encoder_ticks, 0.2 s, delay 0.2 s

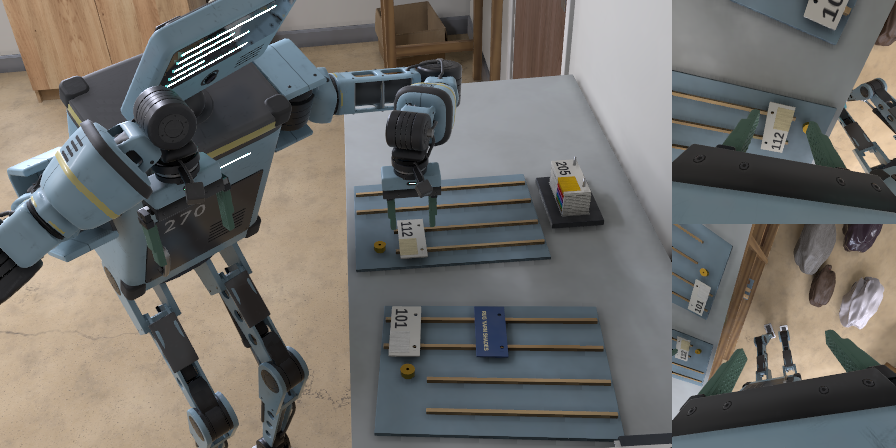R joints 141 37 -70 106 -60 115 -101, 402 -170 361, 0 0 -100, 0 -100 0, 110. L joints 93 71 -57 134 90 -102 22, 368 306 119, 0 1 -100, -64 -77 0, 66. Torso joints 395. Base. Camera 1328 -574 1088, -65 47 -59, 64 77 -9
3649,2468,1252,3254,1363,3360,904,110,3103,2850,1395,3576,3074,886,2297,66,395,0,0,2048

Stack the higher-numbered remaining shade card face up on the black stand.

3645,2473,1252,3252,1359,3361,895,110,3105,2841,1393,3571,3072,881,2301,66,395,-51,41,2047
